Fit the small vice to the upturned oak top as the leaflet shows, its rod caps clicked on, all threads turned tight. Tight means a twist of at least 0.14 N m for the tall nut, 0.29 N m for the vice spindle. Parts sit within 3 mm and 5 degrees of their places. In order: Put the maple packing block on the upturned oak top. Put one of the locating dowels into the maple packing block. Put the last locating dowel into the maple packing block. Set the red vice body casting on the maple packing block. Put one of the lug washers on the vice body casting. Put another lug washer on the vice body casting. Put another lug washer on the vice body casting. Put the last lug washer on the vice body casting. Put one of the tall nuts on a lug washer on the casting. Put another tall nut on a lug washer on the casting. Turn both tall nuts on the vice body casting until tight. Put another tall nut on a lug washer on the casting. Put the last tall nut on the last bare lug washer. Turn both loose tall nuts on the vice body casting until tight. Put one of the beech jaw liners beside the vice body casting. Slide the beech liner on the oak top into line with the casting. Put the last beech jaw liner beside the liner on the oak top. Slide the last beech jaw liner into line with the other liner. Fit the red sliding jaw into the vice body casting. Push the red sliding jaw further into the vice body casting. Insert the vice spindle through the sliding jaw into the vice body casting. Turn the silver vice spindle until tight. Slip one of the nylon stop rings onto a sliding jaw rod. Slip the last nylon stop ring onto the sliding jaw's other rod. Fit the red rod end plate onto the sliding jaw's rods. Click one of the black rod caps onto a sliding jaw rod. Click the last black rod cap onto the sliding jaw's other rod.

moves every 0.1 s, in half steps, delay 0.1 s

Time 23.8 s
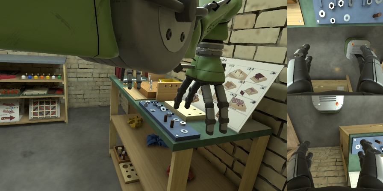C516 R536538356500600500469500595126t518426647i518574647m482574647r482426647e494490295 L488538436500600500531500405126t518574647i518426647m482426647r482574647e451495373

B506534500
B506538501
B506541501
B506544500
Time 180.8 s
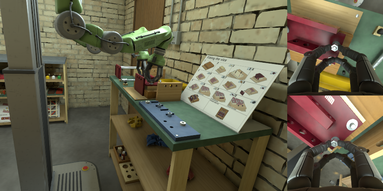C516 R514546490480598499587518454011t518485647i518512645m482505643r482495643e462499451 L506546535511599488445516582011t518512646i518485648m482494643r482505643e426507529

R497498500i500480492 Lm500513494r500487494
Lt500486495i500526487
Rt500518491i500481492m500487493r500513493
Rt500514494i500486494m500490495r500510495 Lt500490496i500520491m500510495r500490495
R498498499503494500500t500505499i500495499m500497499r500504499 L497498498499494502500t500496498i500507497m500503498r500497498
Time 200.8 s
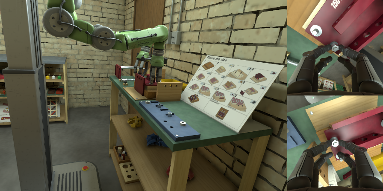C516 R521547494499599517496483598016t519484647i518515647m482512647r482487646e454496446 L498547534484598487455481413016t519514647i518483647m482487647r482514646e432488529

R497502490493554512500t500520491i500475487m500476487r500522488 L504500505495554496500t500482491i500527488m500524487r500477488e514494501
R497502488487588520500t500521489i500469483m500474484r500526485 L508500509490588493500t500479489i500531484m500526485r500474485
R495500486479604524500t500519491i500471485m500481489r500519490 L511500508488604483500t500481491i500529486m500518490r500481490
R491498488474606525500i500472486m500482490r500518491e530482523 L511500506485606474500i500527487r500482491
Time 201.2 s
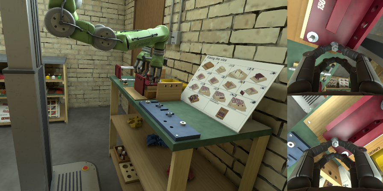C516 R520548492495599511543492590011t518487646i518514646m482504643r482493643e457496448 L500547536482598490420480444012t519513646i518486646m482495642r482506643e434490530

R489496492469606522500i500473487m500483491 L510500503487606468500i500526488m500516492r500483492
R486494492466608519500i500474488 L511498498490608463500t499482492i500525488r500484492
R485494494470608513500t500519492i500476489m500484492r500517492 L511496496494608461500t499483492i500525488m500515492r500485492
R482494494477608508500t500518492i500477490m500485492r500515493 L510496493497608463500t500484493i500524489m500514493r500486493
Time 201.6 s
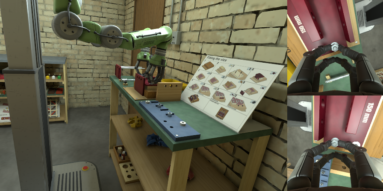C516 R518547491484599499590515542011t518486647i518513645m482504643r482494643e462493451 L502548537496599490400497509011t519512646i518485647m482495643r482506643e429498529

R480494497482608504500t500518492i500479491 L511496488503608470500t500485493i500523489m500513493r500487493
R482496501487600500500t500517492i500481492m500487493r500513493 L510496487505602476500t500486494i500523489m500512494r500488494
R487498500493562500500t500515493i500482493m500489495r500511495 L506496489504564485500t500487494i500522489
R493498500497522500500i500484494m500490495r500510495 L502496491502524494500t500488495r500489495
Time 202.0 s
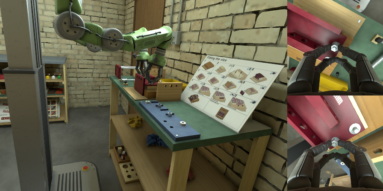C516 R515547490480598499592518465011t518485647i518513645m482504643r482493644e462497451 L505547535509599488437515576011t518512646i518484647m482495643r482506643e425505529

Rt500514493 L499498494
Rt500514494i500485495m500491496r500509496
R497498498502498501500t500510496i500489496m500493497r500507497 Lt500490496i500517492m500508496r500491495
R497498498502494501500t500503499i500496499m500498499r500502499 L498498496497494500500t500497499i500506498m500503499r500497499
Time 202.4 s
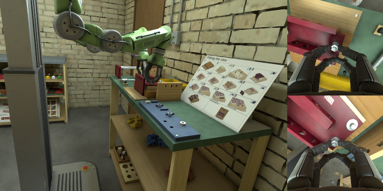C516 R514546491480598500588518455012t518485647i518513646m482505644r482493644e461498451 L505547535511599488446516583012t518512646i518485647m482495643r482506644e425505529

R500496497504484501500t500499500i500500499m500501500r500499500 L497496498496484502500t500501500i500499500m500499500r500501500
R505492496507448500500t500499500i500501500m500501500r500499500 L494492501494448511500t500501500m500499500r500501500
R510488497512410501500t500498500i500501500m500502500r500498500e510484507 L489490504494410521500t500501500i500498500m500498500r500502500e512476504
R513492500518390499500t500498500i500501500m500502500r500498500 L487492508496390529500t500501500i500497500m500498500r500502500
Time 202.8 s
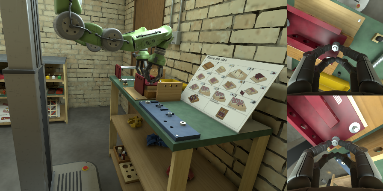C516 R515546490480598498596519479016t518484648i518516646m482506644r482491644e462496451 L505546535508599488426515566016t518516647i518484647m482493644r482508644e425504529

R514500501524386495500t500496499i500503499m500507500r500495500 L486498505500386537500t500502499i500496500m500496500r500504500
R512502504530388487500i500504499m500509501r500493501 L484498501506388539500m500497500r500503500
R511500506534388481500i500505500m500509502r500493502 L484496498511388538500m500495501r500505501
R507498508532388477500i500502501m500507502r500494502 L484494495513388532500m500494502r500506502
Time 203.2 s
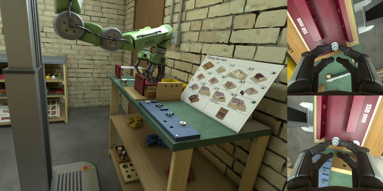C516 R519546491487599502580509560023t518480647i518519646m482513645r482486645e462496451 L502546536491599490401490490022t518518646i518480647m482490644r482511644e430495529

R506498509528390473500t500501500i500499501 L484496491514388525500t500501501i500501500m500493503r500506502e514464501
R503504512522388474500m500503501 L484504488512386517500m500494502r500505502
R499510514515394476500 L486510489512394511500i500501499m500496501
R497508510506434485500r500499500 L490510493506432505500
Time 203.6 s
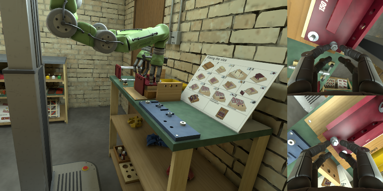C516 R521546494498599515510485598023t518481647i518520647m482518646r482482646e456499447 L498546534484598488443481420023t518519647i518480647m482483646r482517646e433486529

R498502503502476494500 Lr500501500
Lm500499500r500501500
L500498500500500500500
L498498499
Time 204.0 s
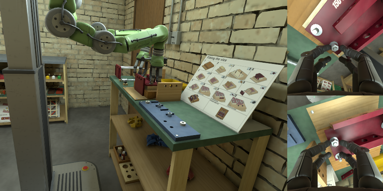C516 R521547495499599517490483598022t518481647i518519647m482519647r482481646e455499446 L498547534485598487460481410022t518519647i518481646m482481646r482519647e431485529

hold
Rt500503500i500497500m500497500r500502500 Lt500497500i500502500m500502500r500497500
R497498500500502500500t500505500i500495500m500495500r500504500 L497500500500502500500t500495500i500505500m500504500r500495500
R498498499500504500500i500495500 L497500500500504500500t500495500m500504500
R498498499500506500500t500505500i500495500m500495500r500504500 L499498502500508500500t500495500i500505500m500504500r500495500
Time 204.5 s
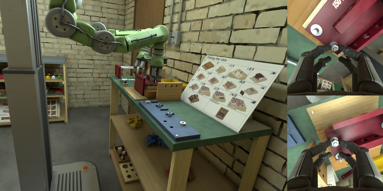C516 R520547495499599517491483598018t518483647i518517647m482517647r482482646e455500446 L498547534485598487460481410018t518516647i518482646m482482646r482517647e431485529

R498500499500510503500t500499500i500499500m500496500r500504500 L500498500498510499500t500499500i500499500m500505500r500496500
R498500496500514503500t500501499i500498499m500499500r500502500 L500500500500514497500t500495498i500506498m500505498r500494498
R498500496499522504500t500510495i500486494m500488494r500511495 L500500503500522497500t500487494i500519492m500516493r500483492
R499500492493554512500t500519492i500474488m500477488r500522489 L504500505495554496500t500479489i500530485m500525486r500475485
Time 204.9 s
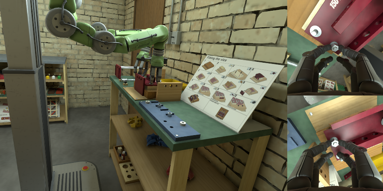C516 R520547494499599517498483599016t518484647i518516647m482512647r482487646e455500446 L498547534484598487453481414015t518514647i518483647m482488646r482511646e432485529

R497500488487588520500t500523489i500468483m500473484r500527485 L508500509490588493500t500481491i500527487m500520490r500480489
R495500486479604524500m500479488r500521488 L511500508488604483500i500526488m500516492r500484492
R491498488474606525500t500521490i500470484m500480489r500520489 L511500506486606475500t500483492i500524489m500515493r500485493
R490496490468608523500t500520490i500472485m500482490r500518490 L510500503487608468500m500514493r500486493
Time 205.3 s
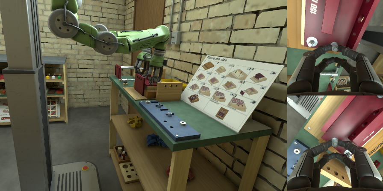C516 R520548492494599510551495586011t518487646i518513646m482504643r482494643e458500448 L500548536484598490414482452012t518513646i518486646m482494643r482504643e433488530

R486496492466608519500t501520491i500473487e529474524 L510498500489608464500t500484493i500523490
R485494494470606513500t501520491i500475488m500483491r500517491 L511496496493608462500i500522490m500513494r500487493
R482494494477606508500t501520491i500477490m500484492r500516492 L510496493499608462500t500485494m500512494r500488494
R480494497482608504500i500478490m500485492r500515492 L511496488504608468500t500486494i500521490
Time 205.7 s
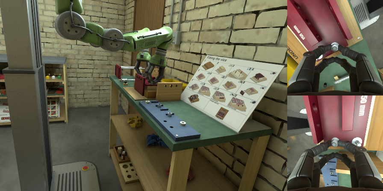C516 R518547490482598497596518522011t518485647i518512645m482504643r482494643e463496452 L503548536501599489404504529012t518512646i518485647m482494643r482504643e427498529

R480496500486600502500t500519491i500480492m500486493r500514493 L510496487505600476500m500511495r500489495
R487496500493564500500t500517492i500480492m500487494r500513494e495506496 L506496489505564486500t501488495i500520490m500510495r500490495
Ri500481492m500488494r500512494 L500498493502524494500i500520491
R496498499t500516492i500482493m500489494r500511494 L499498494m500510496
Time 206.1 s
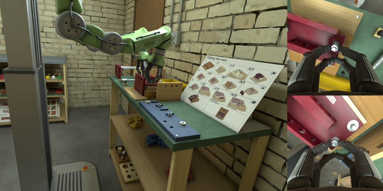C516 R515547490480598500588518455011t519485647i518513645m482505643r482494643e462499451 L505547535511599488445516582012t518512646i518485647m482493643r482505644e424503529

Ri500483494m500490495r500511495 Lt500488495m500509496r500491495
Rt500512495i500487496m500492497r500508497 Lt500491497i500515494m500507497r500493497
R498496499502496501500t500504499i500495499m500497499r500503499e503498502 L498498496497494500500t500497499i500505498m500503499r500498499e509514502
R498496499502486501500t500499500i500500499m500501500r500499500e506492502 L497496498498484503500t500501500i500499500m500499500r500501500
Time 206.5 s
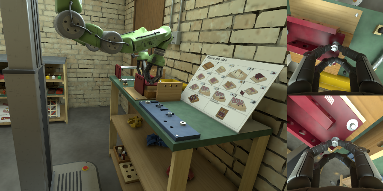C516 R514547490480598500588518456012t519485647i518513646m482505644r482493644e461499451 L505547535511599488446516583012t519513646i518485647m482493644r482505644e424503529

R504492498506448502500t500499500i500501500 L493494502494448511500r500501500
R511488498512410501500t500498500i500501500m500502500r500498500 L489490504492410521500t500501500i500498500m500498500r500501500
R514492498518390499500t500497500i500501500m500502500r500498500 L485494506495390531500t500501499i500497500m500498500r500502500
R514496501525386494500t500496499i500503499m500507500r500495500 L485496504500386537500t500503499i500495500m500495500r500507500e532458504
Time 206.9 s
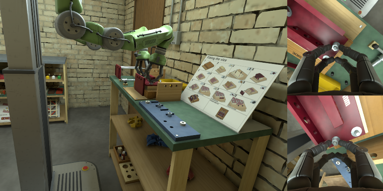C516 R517545490481598497598519510018t519483648i518517647m482507644r482491644e463494452 L504546536504599488409508540018t518516647i518483647m482491644r482507644e427499529

R512502501530388487500i500504499m500509501r500493501 L484498501506388539500t500504499i500498499m500493501r500509501
R511502506534388481500i500504500m500509502r500492502 L485496496511388538500t500503500m500492502r500509502
R507500508532388477500i500501501m500507502r500494502 L485496494515386534500m500494502r500507502
R506498509528390473500t500501500m500504502r500496502 L485494494515388526500m500496502
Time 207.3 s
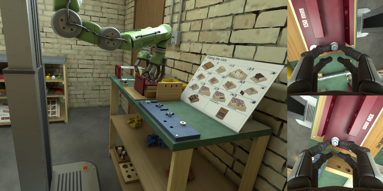C516 R520546492492599508558498581024t519480647i518520646m482516645r482483646e458496449 L500545536485598490410483460023t518520646i518481646m482483646r482516646e433488529

R502504511522388474500m500503501 L484502491512388517500r500503501
R499510514514396478500e490508493 L486510489511394508500e486492499
R497508510506434485500r500499500 L490510493506432505500m500499500
R499502504502476494500 L497504498502474501500
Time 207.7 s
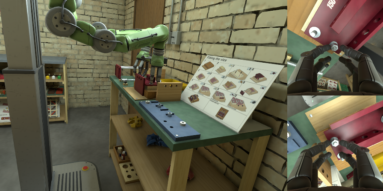C516 R520547494499599516495484599022t519481647i518519647m482519646r482481647e455498447 L498547534484598487456481412023t518520646i518481646m482481647r482519646e432485529

R500500500501496498500
L498500499
hold
hold
R497498498500502500500t500503500i500497500m500498500r500503500 L498500499500504500500t500498500i500502500m500503500r500498500
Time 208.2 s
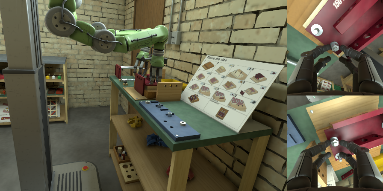C516 R521547495499599517490483598022t519481647i518519647m482519646r482481647e455499446 L498547534485598486460481410023t518520646i518481646m482481647r482519646e431485529

R497500498500504500500t500505500i500495500m500496500r500505500 L497500500500506500500t500496500i500505500m500505500r500496500
R498500496499508502500i500495500m500496500 L499500502501506498500t500496500
R498500496499510502500t500505500i500495500m500496500r500505500 L499498502501508498500t500496500i500505500m500505500r500495500
R500500497500512503500t499500500i500499500m500496500r500505500 L500498500500514500500t500496500i500502500m500504500r500495500
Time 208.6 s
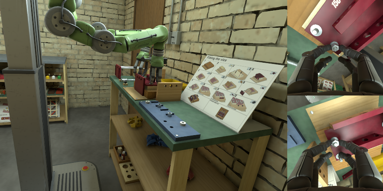C516 R520547494499599517493483598016t519485647i518516647m482516646r482485647e455499446 L498547534485598487457482411017t518516646i518484647m482485647r482516646e431485529

R498500496499522504500t500501500i500498499m500498500r500501500 L500498500498524499500t500496498i500507497m500507497r500494497
R498500493493554512500t500509496i500485494m500488495r500512495 L504500505495554496500t500487494i500522490m500519491r500481491
R496500489487588520500t500518492i500473487m500478489r500522488 L508500509490588493500t500479489i500533482m500529483r500472484
R495500486479604524500t500521489i500470484m500475486r500525485e524482515 L511500508486604485500e506534502
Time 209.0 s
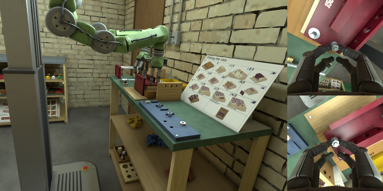C516 R520548493497599514524487596013t518486647i518515647m482509644r482492645e456499447 L499547535483598490432481429013t519514646i518485646m482495643r482506643e434487529

R492498487474606525500t500520490i500473486m500483490r500518490e527472520 L511500506486606475500t500478489i500532482e489542502
R488496489469608522500t500519491i500475488m500484492r500516492 L510500503487608468500t500478489i500530483m500522487
R487494490467608518500i500476489 L510498500489608464500t500479490i500530484r500479488
R485494494470608513500 L511496496493608462500m500521488
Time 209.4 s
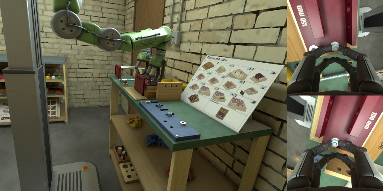C516 R519548491487599502580509559011t518486647i518513645m482506643r482495643e460496450 L502548537491599491401490490011t518513646i518486646m482495643r482505643e431494529

R484494495477608508500t500519491i500478490m500485492r500515492 L510496493497608463500
R482494497482606504500t500519491i500479491m500486493 L510494490503608470500t500482492m500520489r500480489
R483496500486600502500t500518492i500480492m500487494r500513493 L510494487505602476500t500483492r500481490
R487496500493564500500e500512497 L506496489505566486500t500484493i500530483m500519489e503522500
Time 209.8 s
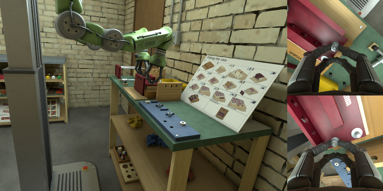C516 R516547490480598498597519483011t518485647i518513645m482506643r482495643e462497452 L505548536508599488424514563011t518512645i518485647m482495643r482505643e425502529

R493496500497524500500i500481493r500513494e497496498 Lt500485493i500530484m500519490r500482490
Ri499482493m500488494r500512494
Rt500517492 L498498496t500486494i500529485m500518491r500483491
Rt500512495i500486495m500492496r500509496 Lt500489495i500523489m500513493r500487493
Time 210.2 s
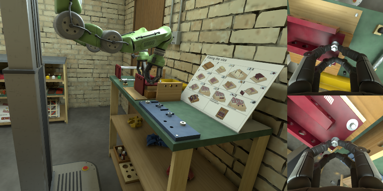C516 R514547490480598500587518455012t518486647i518513646m482506643r482495643e461498451 L505547535510599488446516583011t518512645i518485647m482495643r482506643e425504529

R498498496502496501500t500504499i500495499m500497499r500503499 L498498496497496500500t500496499i500508497m500505498r500495498
R500496497503484500500t500499500i500501500m500501500r500499500 L497496498496484502500t500501500i500499500m500499500r500501500
R505490496507448500500t500499500m500501500r500499500 L493492502496448509500t500501500i500498500m500499500r500501500
R511486496512410501500t500498500i500502500m500502500r500498500 L488488506493410520500t500501500i500498500m500498500r500501500
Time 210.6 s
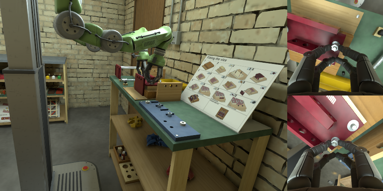C516 R515546490480598499594519471016t519484648i518515646m482508644r482493644e462497451 L505547535510599488433515573015t518515646i518484648m482493644r482507644e425503529

R514490498518392499500t500498500i500501500m500502500r500498500 L485492506496390529500t500501500i500497500m500498500r500502500
R513498502525388494500t500496499i500504499m500505500r500493500 L486496505500388537500t500501499i500497500m500497500r500503500e532458504
R512502504530388487500i500504500m500507502r500491502 L486498502506388539500t500502499i500497500
R511502506533388482500t500498499i500504500m500508502r500491502 L484496498511386538500t500502500m500494501r500505501
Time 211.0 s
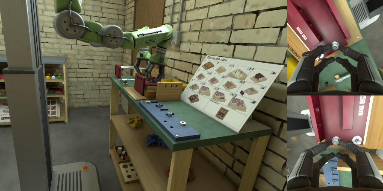C516 R518545490484599499590515541021t519481647i518518646m482511644r482490644e463493452 L503546536497599489401498511019t518516645i518481648m482491644r482509644e428497529

R507500508532388477500i500501501m500506502r500494502 L483496492513386532500m500493502r500507502
R506498509529388472500t500501500i500499500m500504501r500496501 L484494491514388525500t500501501i500500499m500492502r500507502
R502504511520388473500m500503501 L484504491512388517500t500501501i500501499r500506502
R499510514512396477500i500499500e491508496 L486510489513394510500t500501501m500496501e488490499
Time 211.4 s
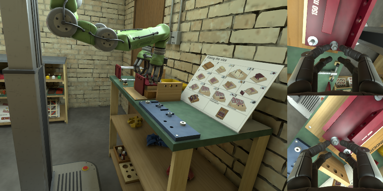C516 R520546493498599514520487597023t519481647i518520646m482518646r482482646e455497447 L499546535483598489435480427022t518518646i518480647m482483646r482517646e433485530

R497508510508434486500 L490510493506434505500
L497504498502474501500
hold
Re503488502
